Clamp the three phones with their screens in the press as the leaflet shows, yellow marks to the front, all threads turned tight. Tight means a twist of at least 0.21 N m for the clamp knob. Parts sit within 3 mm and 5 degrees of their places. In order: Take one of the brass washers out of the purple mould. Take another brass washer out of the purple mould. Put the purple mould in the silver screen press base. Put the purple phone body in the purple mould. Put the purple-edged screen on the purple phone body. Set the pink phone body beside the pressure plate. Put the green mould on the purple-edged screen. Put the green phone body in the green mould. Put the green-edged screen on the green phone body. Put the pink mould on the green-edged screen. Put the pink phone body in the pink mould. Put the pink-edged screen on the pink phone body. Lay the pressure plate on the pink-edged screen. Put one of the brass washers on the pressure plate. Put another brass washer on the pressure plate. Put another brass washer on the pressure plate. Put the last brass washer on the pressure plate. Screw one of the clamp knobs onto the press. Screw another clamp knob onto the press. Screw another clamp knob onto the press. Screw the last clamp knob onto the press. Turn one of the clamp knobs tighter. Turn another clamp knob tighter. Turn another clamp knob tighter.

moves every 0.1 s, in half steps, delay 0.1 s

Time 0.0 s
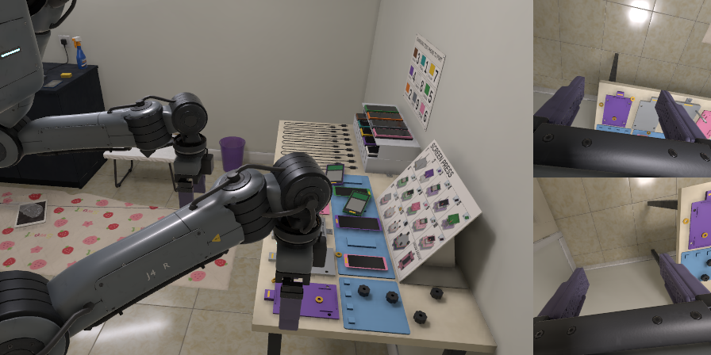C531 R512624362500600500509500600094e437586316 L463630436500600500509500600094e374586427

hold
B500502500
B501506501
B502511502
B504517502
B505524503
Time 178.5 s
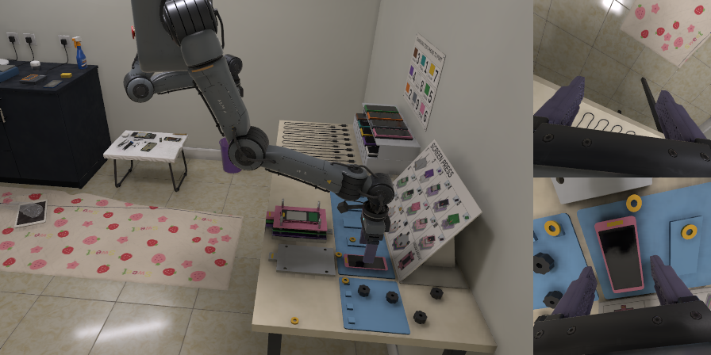C531 R580697471500600500508500600071e494618485 L470660639500600500474500597094e389617599

R502536499
R500526500
R500518500
R500508500
hold
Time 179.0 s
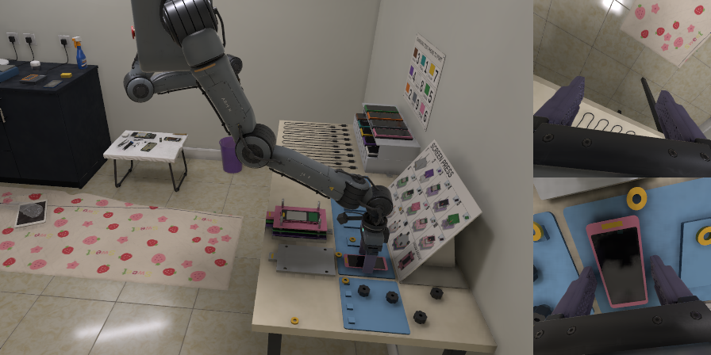C531 R580704471500600500508500600071e497616485 L470660639500600500474500597094e389617599

hold
R500500500500500500479
hold
R500500500
hold
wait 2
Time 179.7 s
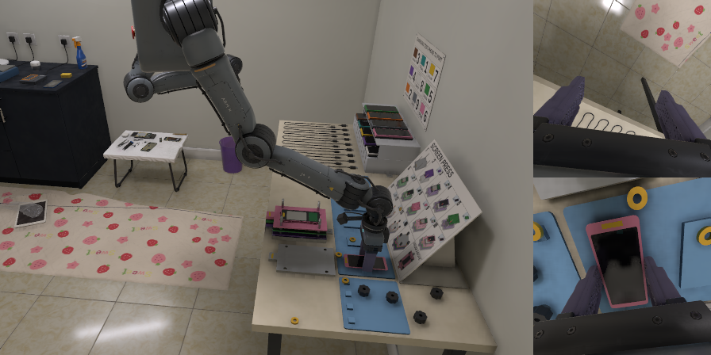C531 R580704471500600500508500600056e497616485 L470660639500600500474500597094e389617599

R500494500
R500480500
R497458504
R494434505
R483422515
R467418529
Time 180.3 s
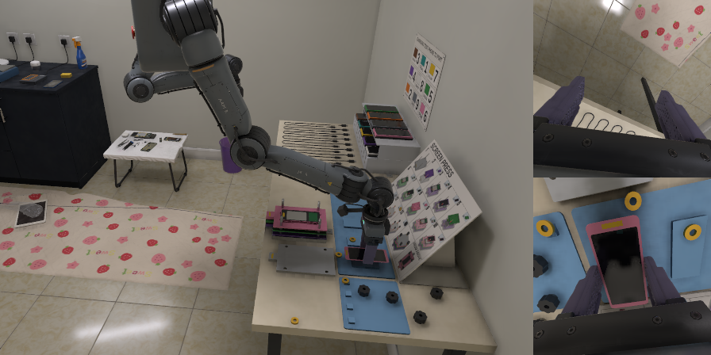C531 R579692472500600500508500600056e490619486 L470660639500600500474500597094e389617599

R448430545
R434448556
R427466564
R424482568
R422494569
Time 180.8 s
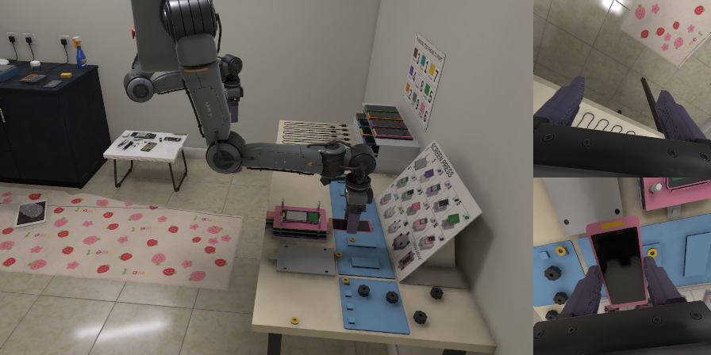C531 R563677486501600500508500600056e470625490 L470660639500600500474500597094e389617600

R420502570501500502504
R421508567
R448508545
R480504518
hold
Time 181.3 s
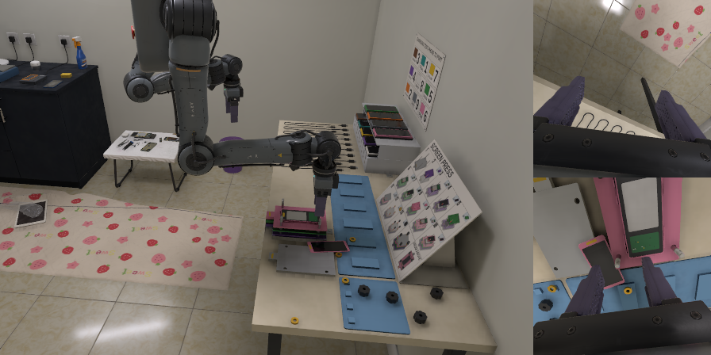C531 R545678501500600500508500600050e456626490 L469660639500600500474500597094e389617600

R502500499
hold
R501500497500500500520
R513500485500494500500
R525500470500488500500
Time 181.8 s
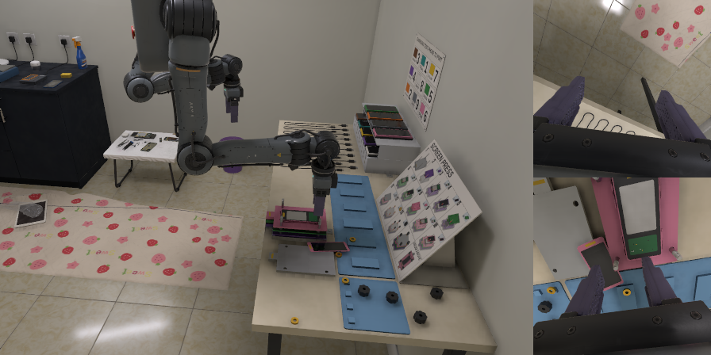C531 R546678501500600500508500600050e457626490 L470660639500600500474500597094e389617600

R538500455500482500500
R545502445500480500500
R537508453500484500500
R525512470500488500500
R511510486
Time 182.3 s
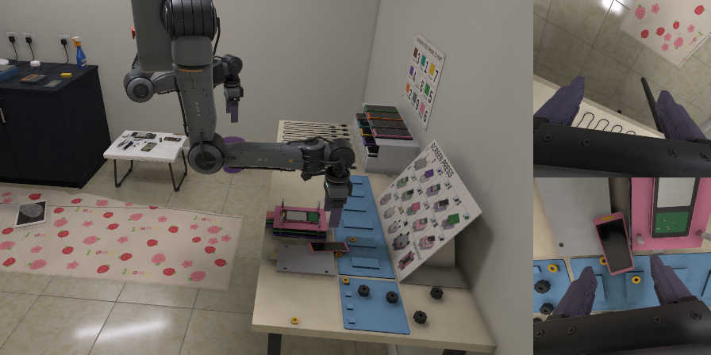C531 R555679489499600500493500600070e466625491 L470660639500600500474500597094e389617599

hold
hold
R500500500
R502504499499500498523
R506524495
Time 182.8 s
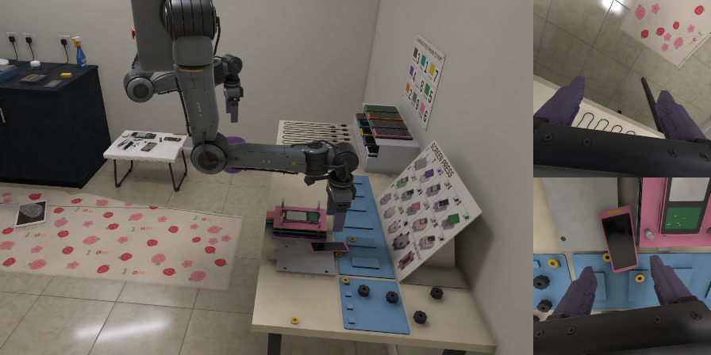C531 R557680488500600500491500600070e466625491 L470660639500600500474500597094e389617599

R510548493
R517564490
R521574488
R517570490
R510560493
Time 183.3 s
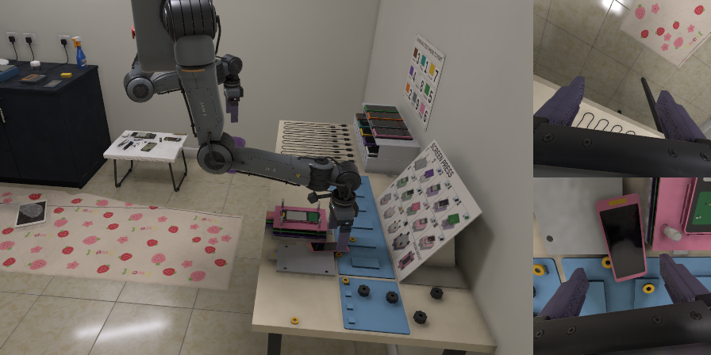C531 R560696485500600500491500600093e470625490 L470660639500600500474500597094e389617600

R505544497
R502530499
R499518498
R498510496
R500504491
